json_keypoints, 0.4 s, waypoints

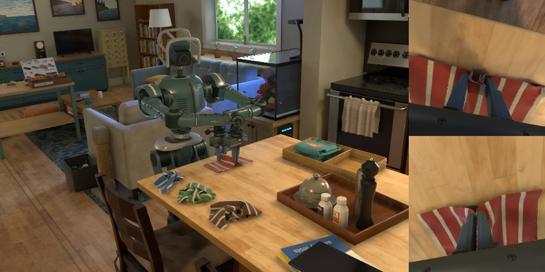R 500 4 52, -9 0 -100, 2 -100 -1, 4. L 392 -1 19, 9 -2 -100, -1 100 -2, 28. Base. Camera 1977 -1176 843, -78 53 -33, 57 82 -5
{"right": {"points": [510.9, 3.8, 171.4, 500.3, 16.5, 52.0, 500.7, -7.9, 51.8]}, "left": {"points": [380.8, 1.5, 138.4, 391.7, 22.9, 18.3, 392.4, -25.3, 19.5]}, "base": [0.0, 0.0, 0.000]}

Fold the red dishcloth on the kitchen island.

{"right": {"points": [511.5, 3.8, 172.0, 500.0, 16.5, 52.6, 500.5, -7.6, 52.5]}, "left": {"points": [380.2, 0.3, 137.6, 391.7, 17.2, 17.9, 392.4, -19.9, 18.4]}, "base": [0.2, -0.1, 0.000]}
